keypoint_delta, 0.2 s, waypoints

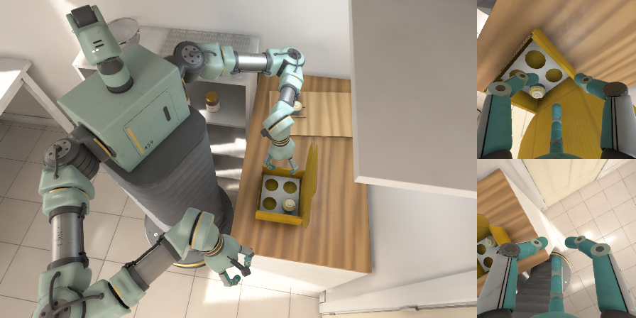R -19 830 123, 37 91 -21, -88 27 -39, 33, tips 0 -25 147, 21 12 147, -22 12 147. L 148 950 504, 18 98 -9, 36 2 93, 65, tips 0 41 147, 35 -20 146, -35 -20 146. Base. Camera 1099, -2 87 49, 100 2 0

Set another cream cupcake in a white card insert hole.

R500500499504500501496502499t500500500i500500500m500500500 L507502568487498524508505508t500500500i500500500m500500500 B500500500
